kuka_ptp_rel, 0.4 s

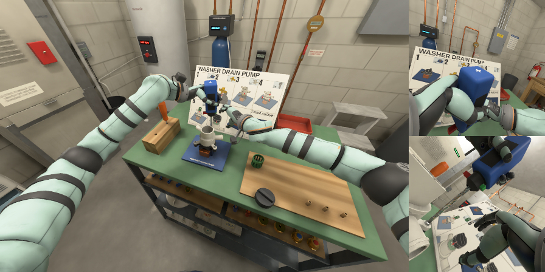R joints 81 38 -70 80 12 -28 82, 696 22 108, 55 37 -75, 60 45 66, 60, tips 12 3 105, 20 75 106, 6 75 105. L joints 69 45 -30 86 104 -59 66, 627 51 228, -15 -86 -49, -98 18 -2, 18, tips 15 -24 103, 20 -54 103, 5 -53 103. Torso joints 194. Base. Head 10 32. Camera 181 15 479, 72 14 -68, 17 -99 -3

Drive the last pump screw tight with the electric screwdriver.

R: PTP_REL {A1 0.03, A2 0.06, A3 0.01, A4 0.16, A5 0.05, A6 -0.14, A7 0.03}
R: GRIP(59.6)
L: PTP_REL {A1 -0.43, A2 1.36, A3 -0.84, A4 5.16, A5 -10.68, A6 2.69, A7 11.89}
L: GRIP(2.9)
